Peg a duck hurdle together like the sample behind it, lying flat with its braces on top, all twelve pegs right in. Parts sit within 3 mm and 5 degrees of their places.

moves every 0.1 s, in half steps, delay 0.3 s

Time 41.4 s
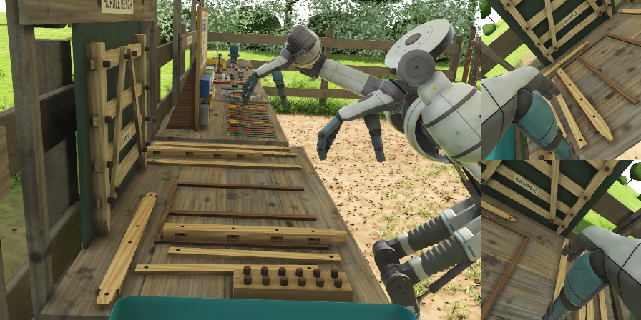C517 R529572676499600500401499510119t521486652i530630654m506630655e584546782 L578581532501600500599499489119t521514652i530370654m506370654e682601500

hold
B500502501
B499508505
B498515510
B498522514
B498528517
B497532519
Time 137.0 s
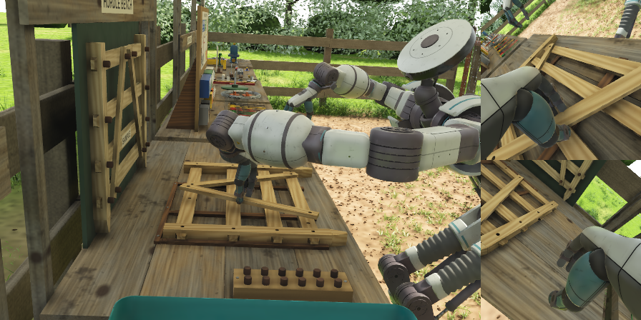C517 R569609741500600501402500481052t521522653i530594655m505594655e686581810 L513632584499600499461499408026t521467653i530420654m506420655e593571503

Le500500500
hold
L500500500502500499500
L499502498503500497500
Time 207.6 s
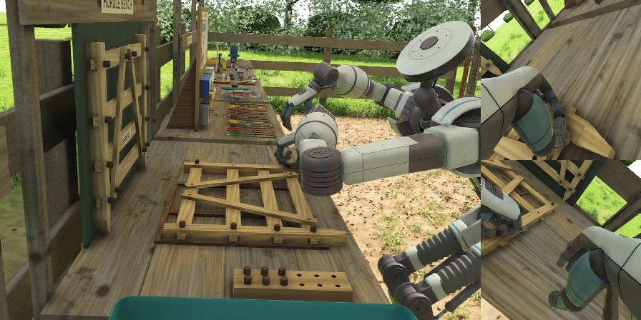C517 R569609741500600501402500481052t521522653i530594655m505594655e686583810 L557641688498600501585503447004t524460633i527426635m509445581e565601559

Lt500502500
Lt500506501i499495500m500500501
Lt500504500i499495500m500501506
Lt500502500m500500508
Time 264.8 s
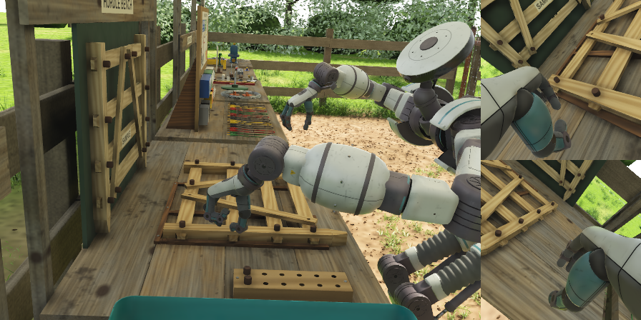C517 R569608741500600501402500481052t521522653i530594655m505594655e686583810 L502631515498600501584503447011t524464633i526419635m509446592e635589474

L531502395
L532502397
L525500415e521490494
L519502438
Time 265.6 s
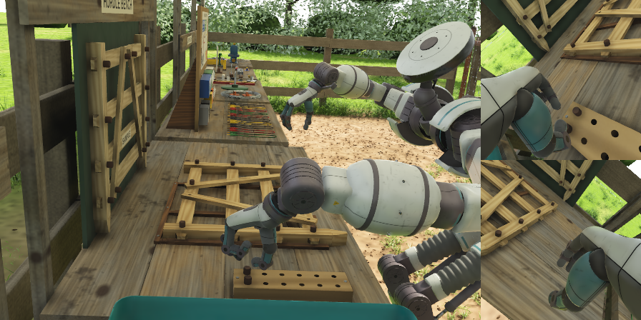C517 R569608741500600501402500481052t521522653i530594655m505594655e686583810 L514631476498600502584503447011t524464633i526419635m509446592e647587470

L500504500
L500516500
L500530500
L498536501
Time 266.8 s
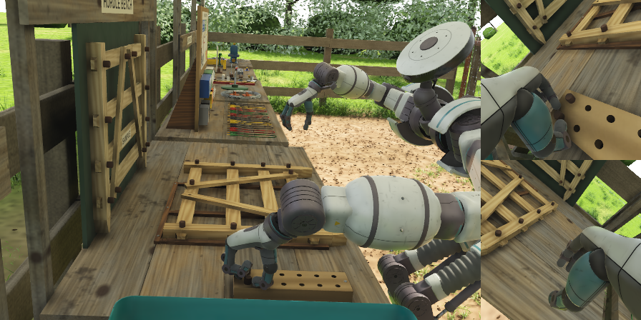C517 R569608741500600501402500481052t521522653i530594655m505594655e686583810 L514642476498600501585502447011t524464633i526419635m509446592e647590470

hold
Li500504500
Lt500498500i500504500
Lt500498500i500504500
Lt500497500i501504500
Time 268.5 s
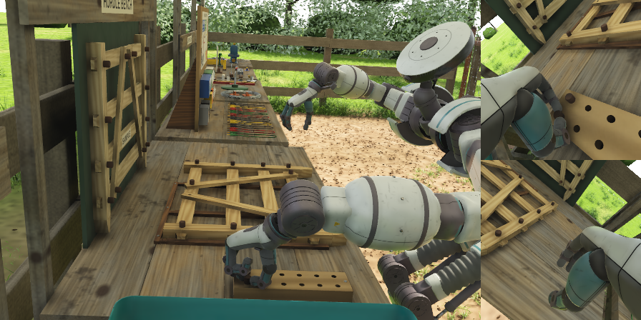C517 R569609741500600501402500481052t521522653i530594655m505594655e686583810 L514642476498600501585502447003t524460633i527427635m509446583e647590470

L499432504
L491434528e486482502
L479444556e481486506
L468468582e469494509
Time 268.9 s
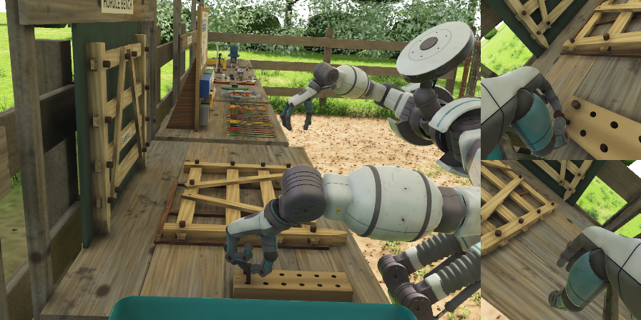C517 R569608741500600501402500481052t521522653i530594655m505594655e686583810 L514631476498600501585503447003t524459633i527426635m509445581e646588470

L462490599
L461502608
L461500608
L461500608
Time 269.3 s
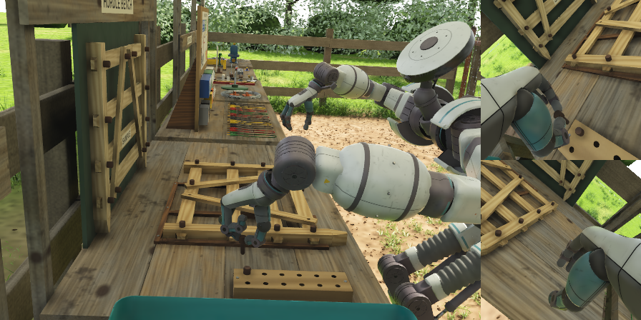C517 R569609741500600501402500481052t521522653i530594655m505594655e686583810 L508623492498600501585502447003t524459633i527426635m509445581e640586472

L461500608e450500521
L461500608
L461498608
L461500608
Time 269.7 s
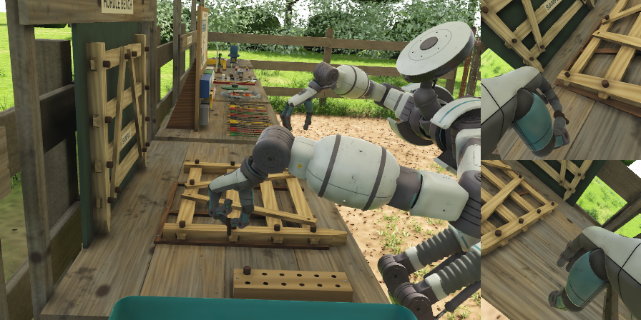C517 R569608741500600501402500481052t521522653i530594655m505594655e686583810 L500623515498600501585502447003t524459633i527426635m509445581e630588476

L460500606e441502534
L463500607e440500537
L463498607e437504542
L461502608t501497500i500504498e436506546
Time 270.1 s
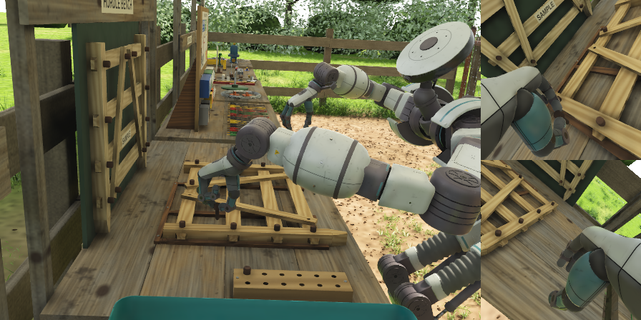C517 R569608741500600501402500481052t521522653i530594655m505594655e686583810 L492623538498600501585502447003t524459633i527426635m509445581e618589483

L459498608e439496547
L461500608
L463500607
L460500606
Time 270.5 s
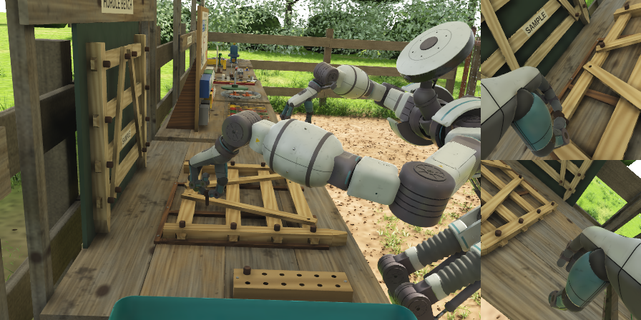C517 R569608741500600501402500481052t521522653i530594655m505594655e686583810 L484623561498600501585502447003t524460633i527427635m509445581e604589493

L461500608e440498564
L461500608e441494568
L464502603e443496569
L473514579e461504551
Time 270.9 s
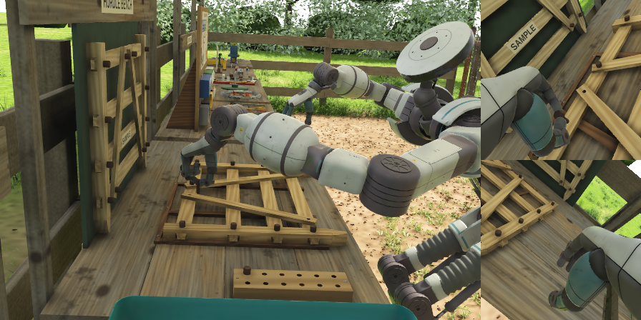C517 R569608741500600501402500481052t521522653i530594655m505594655e686583810 L475623584499600501585502447003t524460634i527427635m509445581e590589506

L482524551
L492518521
hold
hold
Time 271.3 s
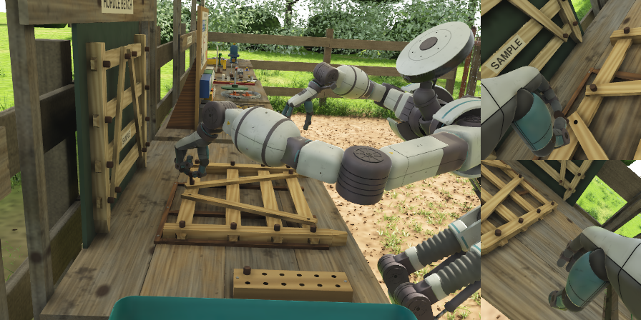C517 R569609741500600501402500481052t521522653i530594655m505594655e686583810 L469626601499600500585501447003t524460634i527427635m509445581e581589518

hold
L500518500
L499532498
L499536496
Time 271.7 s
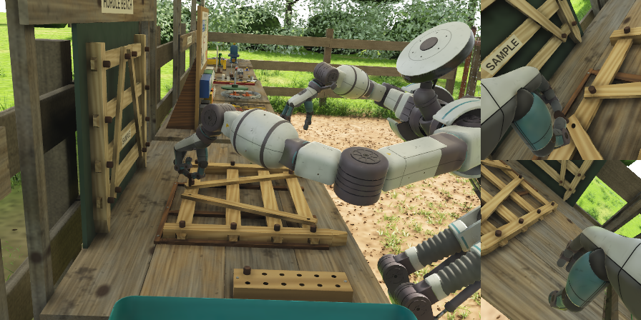C517 R569608741500600501402500481052t521522653i530594655m505594655e686583810 L469626602498600501585502447003t524460634i527427635m509445581e581590518

L499528498
L500522500
L500520500
L499518498
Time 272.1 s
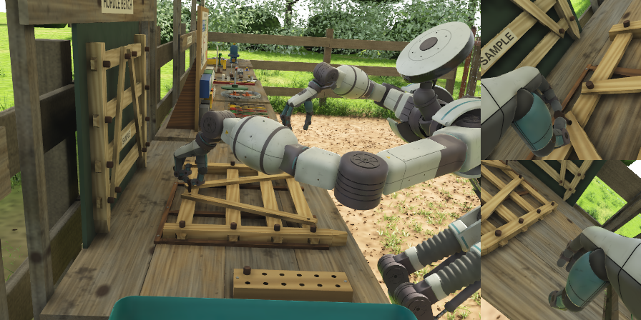C517 R569609741500600501402500481052t521522653i530594655m505594655e686583810 L469633602498600501585502447003t524460634i527427635m509445581e582593518

L499518498
L499522498
L500524500e505504496
L500518500
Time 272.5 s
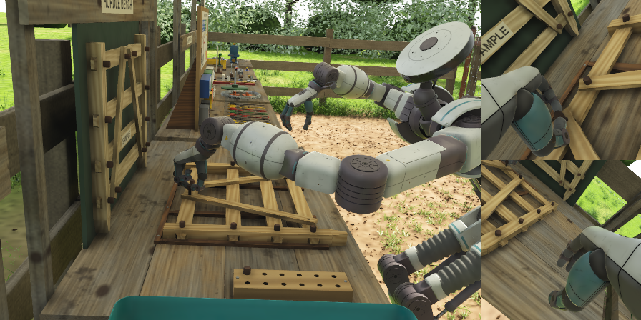C517 R569609741500600501402500481052t521522653i530594655m505594655e686583810 L469637601498600501585502447003t524460634i527427635m509445581e582595518

hold
hold
hold
Lt501497499i501502499
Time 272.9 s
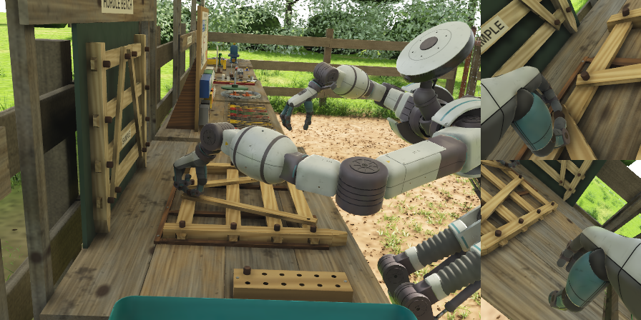C517 R569609741500600501402500481052t521522653i530594655m505594655e686583810 L469640601498600501585502447003t524460634i527427635m509445581e582596518

Lt500499500i500501500
Lt500501500i500499500
hold
Lt500501500
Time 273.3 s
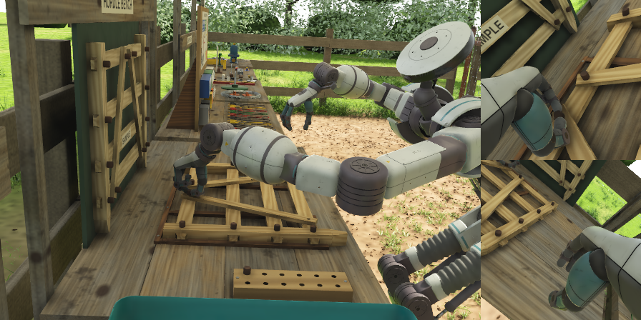C517 R569609741500600501402500481052t521522653i530594655m505594655e686583810 L469640601498600501585502447004t524460634i527426635m509445581e582596518

Lt500501500i500499500
Lt500503500i499497500
Lt500506500i499493499m500500504
Lt500504500i499495500m500500507
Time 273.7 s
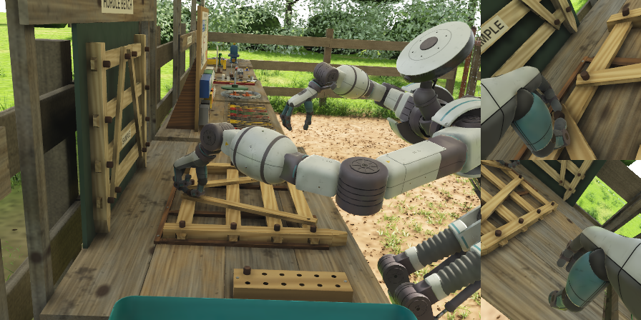C517 R569609741500600501402500481052t521522653i530594655m505594655e686583810 L469640601498600501585502447006t524461634i527425635m509445581e582596518

Lt500501499m500500508
Lm500500507
Lm499500505
hold
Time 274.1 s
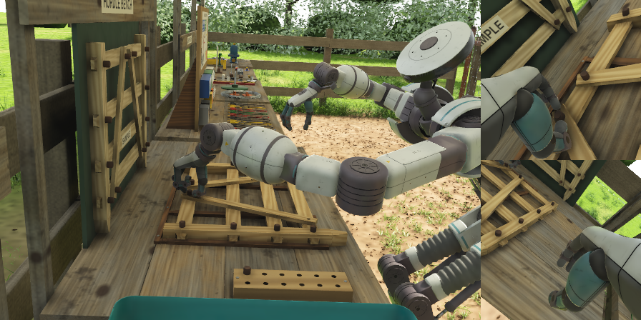C517 R569609741500600501402500481052t521522653i530594655m505594655e686583810 L469640601498600501585502447013t524466634i526419635m509445587e582596518

hold
L501470498m500500501
L503444491
L517442459
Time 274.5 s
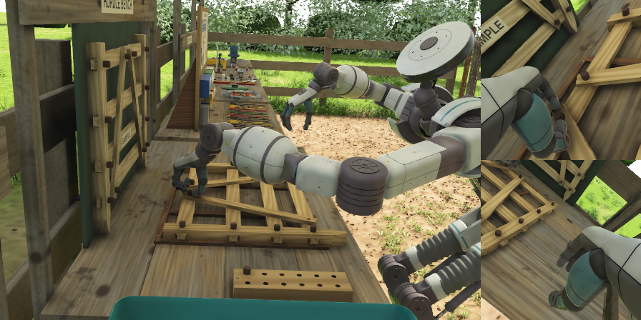C517 R569609741500600501402500481052t521522653i530594655m505594655e686583810 L469640601498600501585502447012t524465633i526419635m508446592e582596518

L530466426
L538486401e553492432
L540498396e561494430
L540500396e562498434
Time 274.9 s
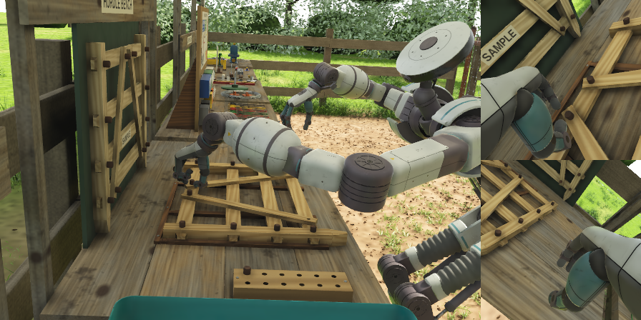C517 R569609742500600500402500481052t521522653i530594655m505594655e686583810 L472630593498600500585502447012t524465633i526419635m508446593e586593511

L541502398e565500437
L541502398e564498441
L540502396e565496445
L540502396
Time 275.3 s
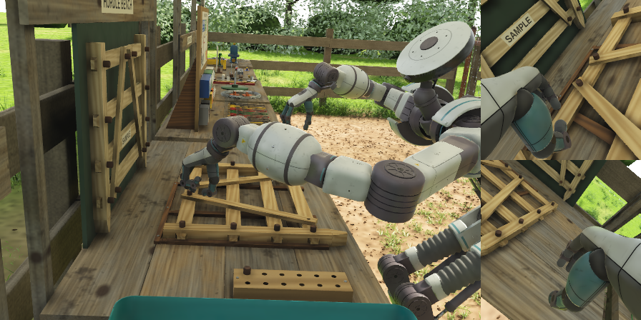C517 R569609741500600500402500481052t521522653i530594655m505594655e686583810 L481630571497600501585503447012t524465633i526419635m508446593e599592497

L540502396
L541502398
L541502398
L541500398e561492465
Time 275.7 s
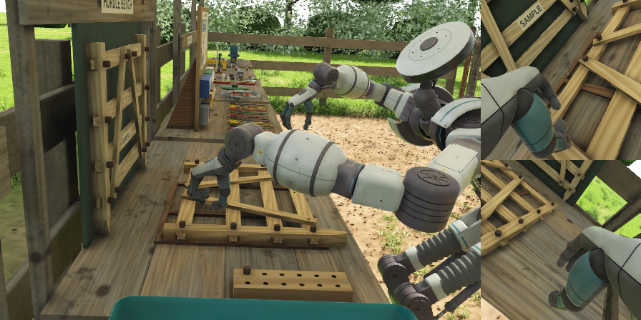C517 R569608741500600501402500481052t521522653i530594655m505594655e686583810 L489631549497600501585503447012t524465633i526419635m508446593e614592486

L540500396e561488467
L540502396e558488470
L541504398e557488473
L539500399
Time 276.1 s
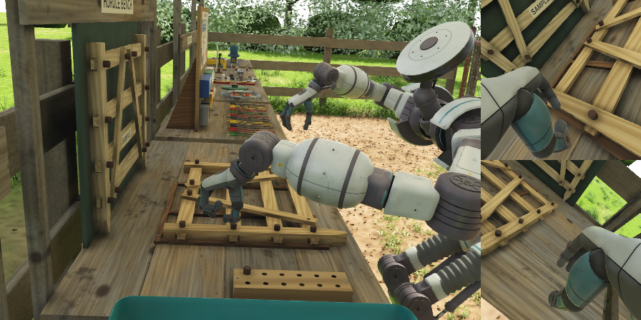C517 R569608741500600500402500481052t521522653i530594655m505594655e686583810 L498631527497600501584503447012t524465633i526419635m508446593e627590478

L541500398
L541502398
L539502401
L532502418
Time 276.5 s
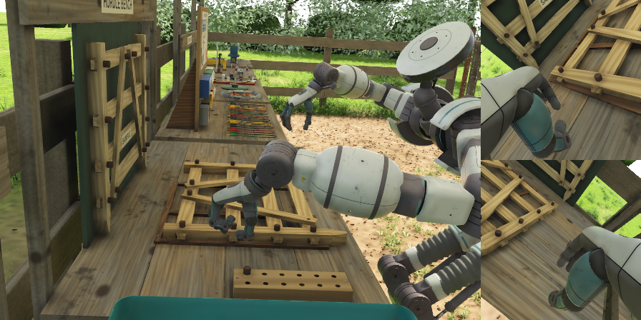C517 R569609741500600501402500481052t521522653i530594655m505594655e686583810 L507631505498600501584503446012t524465633i526419635m508446593e639589472

L523500437
L513502465
hold
hold
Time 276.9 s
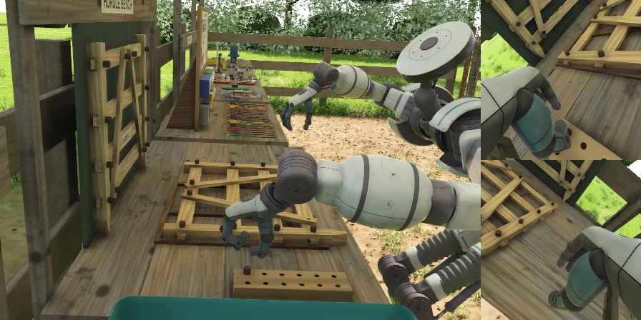C517 R569608741500600501402500481052t521522653i530594655m505594655e686583810 L514631487498600501584503447012t524465633i526419635m508446593e647588470

hold
L500514500
L500530500
L500538500
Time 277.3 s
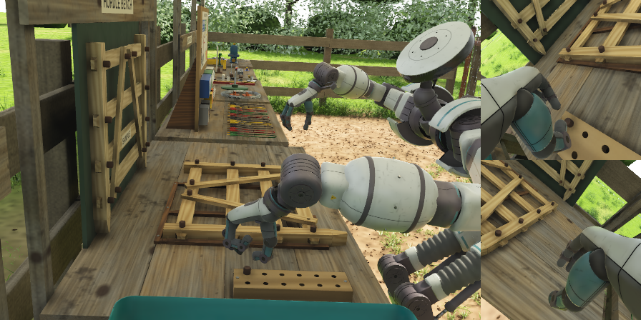C517 R569609741500600501402500481052t521522653i530594655m505594655e686583810 L514631486498600501584502447012t524465633i526419635m508446593e647588470

L500536500
L500530500e502498499
L501526502
L500516500
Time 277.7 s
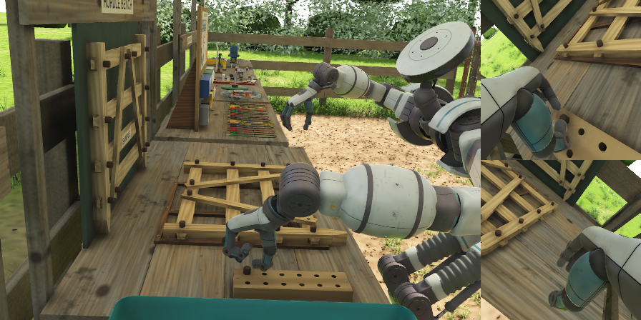C517 R569609741500600501402500481052t521522653i530594655m505594655e686583810 L514638486498600501584502447012t524465633i526419635m508446593e647589470

hold
hold
Lt500499501i500502500
Lt500496500i501505500
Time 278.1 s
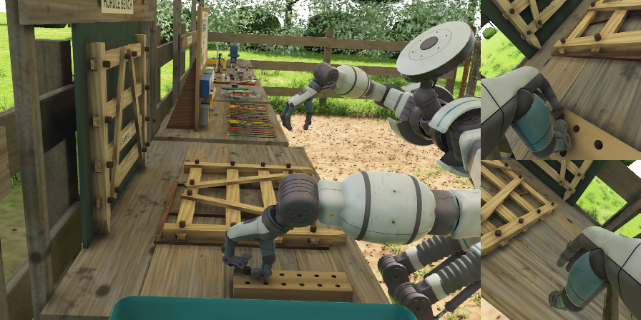C517 R569609741500600501402500481052t521522653i530594655m505594655e686583810 L514642486498600501585502447012t524465633i526419635m508446593e648589470

hold
Lt500496500i501505500
Li500505500
Li500505500
Lt500502499i500501499
